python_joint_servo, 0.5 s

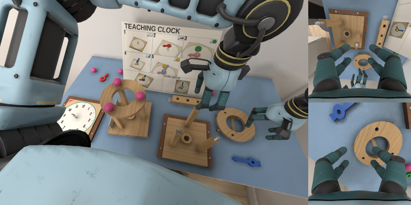R joints 120 69 -126 119 -85 79 156, 408 -291 85, -1 -1 -100, 34 94 -1, 55, tips 19 -36 131, 19 36 131, -19 36 131, -19 -36 131. L joints 122 11 -98 100 -58 83 99, 354 -44 223, -1 -1 -100, 97 24 -1, 42, tips 19 29 131, 19 -29 131, -19 -29 131, -19 29 131. Torso joints 542. Head 21 58. Camera 117 23 517, 49 19 -85, 36 -93 0
right.servo_j([2.091, 1.208, -2.193, 2.080, -1.476, 1.387, 2.720])
right.gripper.move(0.055)
right.move_thumb(0.019, -0.036, 0.131)
right.move_index(0.019, 0.036, 0.131)
right.move_middle(-0.019, 0.036, 0.131)
right.move_ring(-0.019, -0.036, 0.131)
left.servo_j([2.137, 0.189, -1.711, 1.749, -1.020, 1.450, 1.727])
left.gripper.move(0.042)
left.move_thumb(0.019, 0.029, 0.131)
left.move_index(0.019, -0.029, 0.131)
left.move_middle(-0.019, -0.029, 0.131)
left.move_ring(-0.019, 0.029, 0.131)
torso.move(0.542)
head.move(0.372, 1.014)

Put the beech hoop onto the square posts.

right.servo_j([2.048, 1.205, -2.169, 2.075, -1.496, 1.366, 2.730])
right.move_index(0.019, 0.035, 0.131)
right.move_middle(-0.019, 0.035, 0.131)
right.move_ring(-0.019, -0.035, 0.131)
left.servo_j([2.187, 0.484, -1.824, 1.751, -1.034, 1.529, 1.883])
